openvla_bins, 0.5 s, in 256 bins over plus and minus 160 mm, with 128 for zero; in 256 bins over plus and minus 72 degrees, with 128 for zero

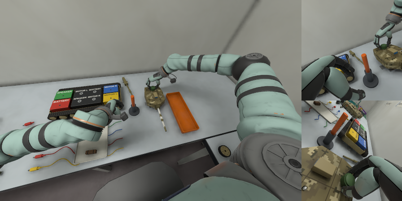R 14 -81 644, -6 61 79, -100 -7 -2, 24, tips 11 20 104, 18 57 106, 3 56 105. L -126 47 454, 34 37 86, 38 79 -49, 46, tips 12 -10 104, 18 -69 105, 3 -69 105. Base. Head -22 43. Camera 1321, 6 -61 -79

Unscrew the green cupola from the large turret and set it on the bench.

128 128 127 132 83 70 30 128 128 128 128 128 128 128 128 128 128 128 128 128 128 128 146 128 128 128 128 128 128 128 128 128 128 128 128 128 128
